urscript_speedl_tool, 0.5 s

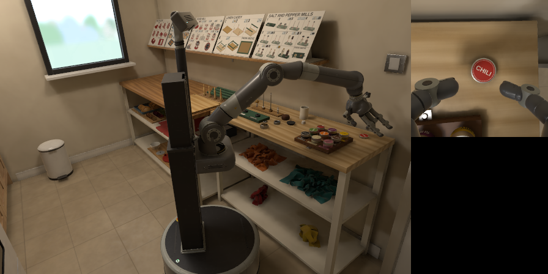R 773 611 1313, 35 93 12, 47 -7 -88, 53, tips 0 -39 162, 30 125 157, 0 37 164, -30 119 162. Base. Camera 675, -3 42 91, 100 8 0

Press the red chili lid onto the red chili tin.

speedl(in_tool([0.016, 0.015, 0.054, 0.06, 0.03, -0.11]), a=5)
rq_move(165)
set_thumb([0.000, 0.000, 0.000])
set_index([0.000, 0.000, 0.000])
set_middle([0.000, 0.000, 0.000])
set_ring([0.000, 0.000, 0.000])
set_base([0.000, 0.000, 0.000])
